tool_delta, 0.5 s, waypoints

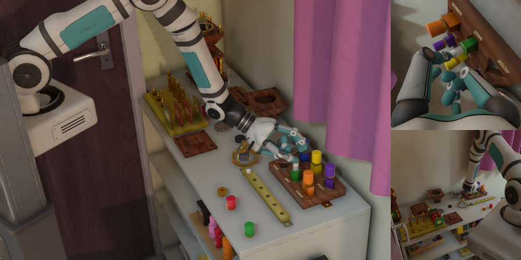R 196 1030 1388, 79 51 -35, 23 28 93, 33, tips 0 -27 146, -22 7 87, -9 -14 111, -17 23 147, -39 -13 146. Base. Camera 1115, -4 55 83, 100 8 0

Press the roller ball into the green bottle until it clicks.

R496496494497502501497t500506496i501499506m498498493r500500500l500500500 B500500500
